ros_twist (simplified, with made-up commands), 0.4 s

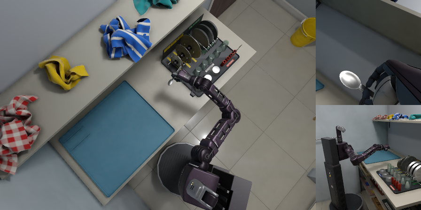R 365 -547 220, 68 2 -74, 72 -24 65, 1, tips 15 27 90, 16 47 92, 6 36 55, -8 33 50, -17 32 45. Base. Camera 318 -131 1290, 7 -20 -98, -94 -34 0

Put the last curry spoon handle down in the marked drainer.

twist: {linear: {x: -0.120, y: -0.094, z: 0.026}, angular: {x: 0.24, y: -0.33, z: -0.34}}
gripper: {position: 0.000}
thumb: {thumb_x: 0.000, thumb_y: 0.000, thumb_z: 0.000}
index: {index_x: 0.000, index_y: 0.000, index_z: 0.000}
middle: {middle_x: 0.000, middle_y: 0.000, middle_z: 0.000}
ring: {ring_x: 0.000, ring_y: 0.000, ring_z: 0.000}
little: {little_x: 0.000, little_y: 0.000, little_z: 0.000}
cmd_vel: {linear: {x: 0.000, y: 0.000}, angular: {z: 0.000}}
